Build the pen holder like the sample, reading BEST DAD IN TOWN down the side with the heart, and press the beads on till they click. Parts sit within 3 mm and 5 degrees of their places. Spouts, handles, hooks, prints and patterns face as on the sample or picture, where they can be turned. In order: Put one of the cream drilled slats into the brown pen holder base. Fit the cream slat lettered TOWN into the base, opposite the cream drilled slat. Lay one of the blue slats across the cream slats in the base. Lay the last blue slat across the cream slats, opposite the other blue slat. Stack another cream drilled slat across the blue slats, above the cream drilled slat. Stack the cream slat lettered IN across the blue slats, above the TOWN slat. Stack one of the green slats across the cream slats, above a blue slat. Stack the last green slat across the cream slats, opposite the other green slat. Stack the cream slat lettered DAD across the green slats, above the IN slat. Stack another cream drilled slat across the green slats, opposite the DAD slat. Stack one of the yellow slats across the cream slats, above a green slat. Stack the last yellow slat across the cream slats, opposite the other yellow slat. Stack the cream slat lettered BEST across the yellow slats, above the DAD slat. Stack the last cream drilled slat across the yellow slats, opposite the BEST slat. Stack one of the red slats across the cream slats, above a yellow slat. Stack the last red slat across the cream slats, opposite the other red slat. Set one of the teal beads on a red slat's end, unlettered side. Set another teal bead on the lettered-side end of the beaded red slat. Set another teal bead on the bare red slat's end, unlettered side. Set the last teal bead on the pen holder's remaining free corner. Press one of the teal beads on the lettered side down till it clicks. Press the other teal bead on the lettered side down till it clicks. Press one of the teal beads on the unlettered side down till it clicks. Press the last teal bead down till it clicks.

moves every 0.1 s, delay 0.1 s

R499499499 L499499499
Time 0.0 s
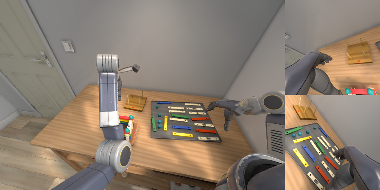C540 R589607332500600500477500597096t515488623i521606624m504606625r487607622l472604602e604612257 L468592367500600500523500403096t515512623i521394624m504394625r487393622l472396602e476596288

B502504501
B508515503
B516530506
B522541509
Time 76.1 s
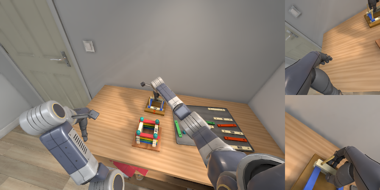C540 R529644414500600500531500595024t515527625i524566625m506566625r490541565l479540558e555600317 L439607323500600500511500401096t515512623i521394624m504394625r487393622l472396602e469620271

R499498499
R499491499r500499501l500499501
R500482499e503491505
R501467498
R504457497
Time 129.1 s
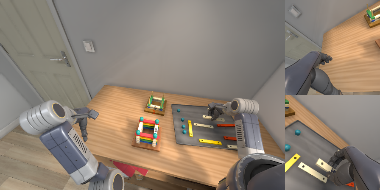C540 R601633359500600500521500598013t515533624i524561625m506560625r490543556l478541551e592622267 L439607323500600500511500401096t515512623i521394624m504394625r487393622l472396602e469620272

R451487520500501501500e497494526
R451488519500502501500e496493528
R451487519501502500500e494492530
R451487519e493489532
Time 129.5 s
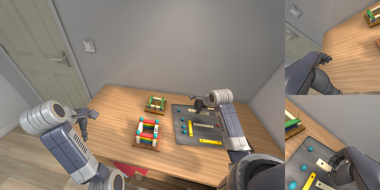C540 R580627368500600500524500597013t515533624i524561625m506560625r490543556l478541551e591619279 L439607323500600500511500401096t515512623i521394624m504394625r487393622l472396602e469620272

R450487519500501500500
R451488519500502500500
R451488519500502500500
R451489519500502500500
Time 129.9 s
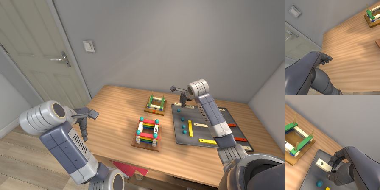C540 R559623377500600500526500597013t515533624i524561625m506560625r490543556l478541551e586613294 L439607323500600500511500401096t515512623i521394624m504394625r487393622l472396602e469620272

R451490519501502500500
R450492519e476482531
R450494519501501500500e474481530
R451497518500502500500e470483527
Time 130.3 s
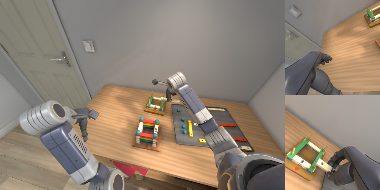C540 R538620386500600500528500596013t515533624i524561625m506560625r490543556l478541551e575606308 L439607323500600500511500401096t515512623i521394624m504394625r487393622l472396602e469620272

R454500517e468485523
R465500514501501500500e475488516
R477499508
R489499503
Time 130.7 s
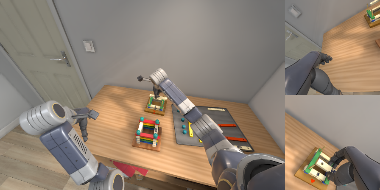C540 R523620393501600500530500595013t515533624i524561625m506560625r490543556l478541551e565600315 L439607323500600500511500401096t515512623i521394624m504394625r487393622l472396602e470620271

hold
hold
hold
hold
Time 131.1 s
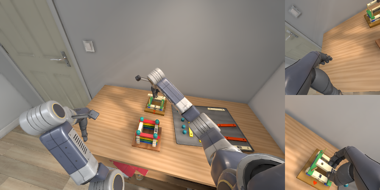C540 R522620393500600500530500595013t515533624i524561625m506560625r490543556l478541551e564600316 L439607323500600500511500401096t515512623i521394624m504394625r487393622l472396602e469620271

hold
hold
R500499498
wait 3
R499505498500499500500
R499511498500497500500
R499512498
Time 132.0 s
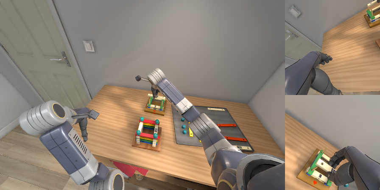C540 R522622393500600500529500596013t515533624i524561625m506560625r490543556l478541551e565602315 L439607323500600500511500401096t515512623i521394624m504394625r487393622l472396602e469620272

R500509499
R500507499
R500506499
R500505499
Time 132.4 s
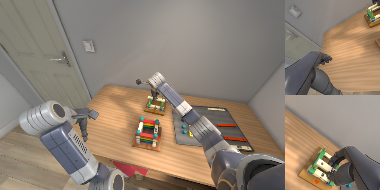C540 R522626393500600500528500596013t515533624i524561625m506560625r490543556l478541551e565604313 L439607323500600500511500401096t515512623i521394624m504394625r487393622l472396602e469620272

R500504499
R500503499
Rt501519494m500490495
hold
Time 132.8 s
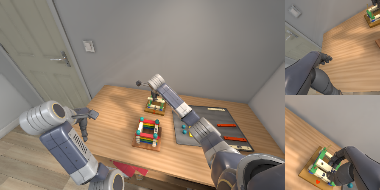C540 R522628393500600500528500596013t515533624i524561625m506560625r490543556l478541551e565605313 L439607323500600500511500401096t515512623i521394624m504394625r487393622l472396602e469620272

hold
R499505499
R499513499
R499521499
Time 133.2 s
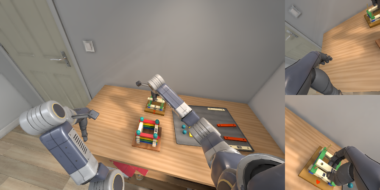C540 R522630393500600500528500596013t515533625i524561625m507560625r490543556l478541551e565606312 L439607323500600500511500401096t515512623i521394624m504394625r487393622l472396602e469620272

R500523499
R500518498
R500511498t501515495i499493498m499493497
R500504499t500505499i500498499m500497499
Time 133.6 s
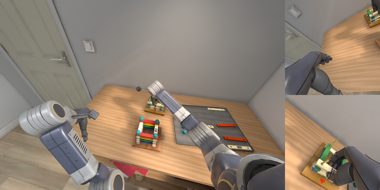C540 R521638393500600500528500596013t515533625i524561625m507560625r490543556l478541551e564610309 L439607323500600500511500401096t515512623i521394624m504394625r487393622l472396602e469620271

Rt500499500i500501500m500501500
Rt500498500i500502500m500502500
Rt500497500i500503500m500503500
Rt500496500i500504500m500504500
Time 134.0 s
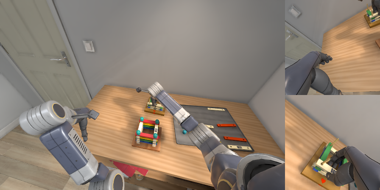C540 R522639393500600500528500596018t515530625i524563625m507562625r490543556l478541551e564610309 L439607323500600500511500401096t515512623i521394624m504394625r487393622l472396602e469620272

Ri500502500
Ri500501500r500498503l501498503
Rr500498506l500498505
Rm499501500l500499504
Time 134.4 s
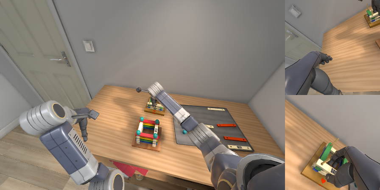C540 R522639393500600500528500596024t515527625i524565625m507566625r490541558l479540553e564610309 L439607323500600500511500401096t515512623i521394624m504394625r487393622l472396602e469620272

Ri500501501l500500502
Rt500501500r500500502l501500502
Rr500500502
R500498499r500500502l500500502
R500491499r500500502l500500502
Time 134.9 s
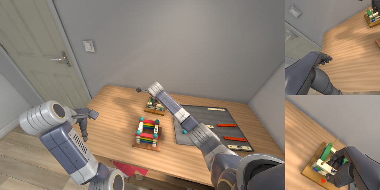C540 R522639393500600500528500596024t515527625i524566626m506567625r490541563l479539557e564610309 L439607323500600500511500401096t515512623i521394624m504394625r487393622l472396602e469620272

R500481499r500500502e502490507
R503466497r500500502e505485510
R510457494l501500501e508485508
R525467487500499500500e517495498
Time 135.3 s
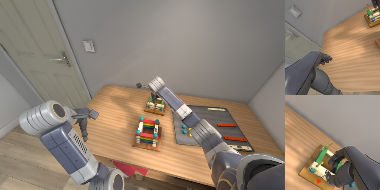C540 R524626392500600501528499596024t515528625i524566626m506567625r490540566l479539559e567604312 L439607323500600500511500401096t515512623i521394624m504394625r487393622l472396602e469620272

R539485480e527507485
R547500477499499500500
R548509476499498500500
R547514477
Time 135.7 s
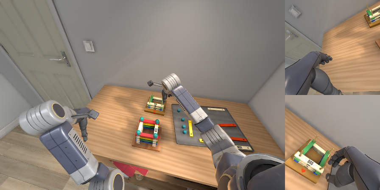C540 R542624383500600500526500597024t515528625i524566626m506567625r490541566l479539559e578610302 L439607323500600500511500401096t515512623i521394624m504394625r487393622l472396602e469620272

R546517477500499500500
R546518477e518518462
R546518477500499500500
R546517477
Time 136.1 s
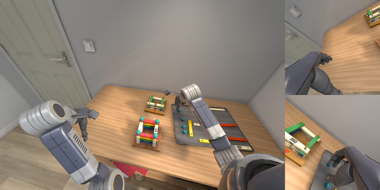C540 R563632373500600500524500597024t515528625i524566626m506567625r490541566l479539559e586619285 L439607323500600500511500401096t515512623i521394624m504394625r487393622l472396602e469620272

R545518478500498500500
R545518478
R545518477499499499500e502510468
R545517477499499499500e501507471
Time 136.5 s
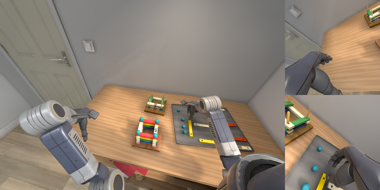C540 R583640363500600500522500598024t515528625i524566626m506567625r490541566l479539559e587625269 L439607323500600500511500401096t515512623i521394624m504394625r487393622l472396602e469620272

R542516479500499500500e499506475
R533512484
R521507489
R509503494
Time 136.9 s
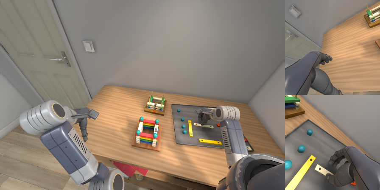C540 R597646356500600500521500598024t515528625i524566626m506567625r490541566l479539559e586628261 L439607323500600500511500401096t515512623i521394624m504394625r487393622l472396602e469620272

R502501498
hold
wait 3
R499503499500499500500
R499508499
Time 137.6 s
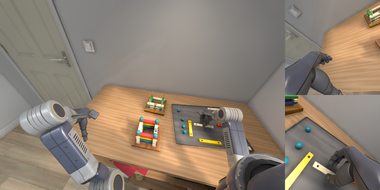C540 R598646356500600500521500598024t515528625i524566626m506567625r490541566l479539559e585628260 L439607323500600500511500401096t515512623i521394624m504394625r487393622l472396602e469620272

R499511499
R499511498
R499510498
R499508499
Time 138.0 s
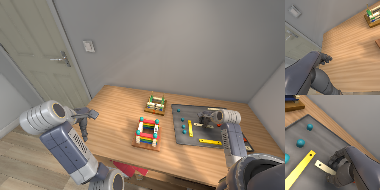C540 R598651356500600500520500598024t515528625i524566626m506567625r490541566l479539559e583630259 L439607323500600500511500401096t515512623i521394624m504394625r487393622l472396602e469620272

R500504499
hold
Rt500506500i500494500m500496500
Ri500493500m500495500
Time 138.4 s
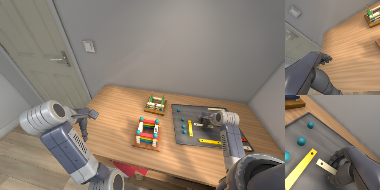C540 R598653356500600500520500598024t515528625i524566626m506567625r490541566l479539559e583630259 L439607323500600500511500401096t515512623i521394624m504394625r487393622l472396602e469620272

Rt500507499i500492499m500495500
Rt500506499m500495500
Rt500508498i499496499m500498499
Rt501515496i498493498m500496498r500500497l500500498
